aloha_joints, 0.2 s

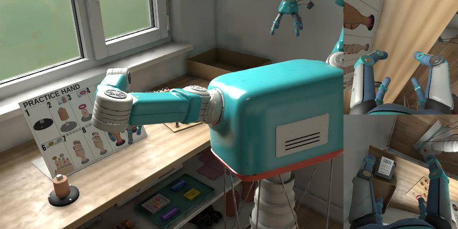R joints 129 78 -92 92 -58 105 132, 437 -324 328, 0 0 -100, 0 100 0, 126, tips 0 -73 123, 72 0 123, 0 72 123, -72 0 123. L joints 92 136 -86 140 -73 83 -66, 225 473 126, 0 1 -100, 4 -100 -1, 75, tips 0 44 123, 44 0 123, 0 -44 123, -44 0 123. Torso joints 298. Base. Camera -936 691 797, 84 -28 -46, -35 -93 -7
[1.608, 2.368, -1.501, 2.436, -1.269, 1.452, -1.148, 0.59, 0.000, 0.044, 0.123, 0.044, 0.000, 0.123, 0.000, -0.044, 0.123, -0.044, 0.000, 0.123, 2.250, 1.362, -1.608, 1.601, -1.004, 1.839, 2.298, 1.00, 0.000, -0.073, 0.123, 0.072, 0.000, 0.123, 0.000, 0.072, 0.123, -0.072, 0.000, 0.123, 0.298, 0.000, 0.000, 0.000]

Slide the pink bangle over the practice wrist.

[1.618, 2.206, -1.445, 2.493, -1.248, 1.442, -0.879, 0.60, 0.000, 0.044, 0.123, 0.044, 0.000, 0.123, 0.000, -0.044, 0.123, -0.045, 0.000, 0.123, 2.248, 1.363, -1.608, 1.602, -1.004, 1.837, 2.298, 1.00, 0.000, -0.073, 0.123, 0.072, 0.000, 0.123, 0.000, 0.072, 0.123, -0.072, 0.000, 0.123, 0.299, 0.000, 0.000, 0.000]
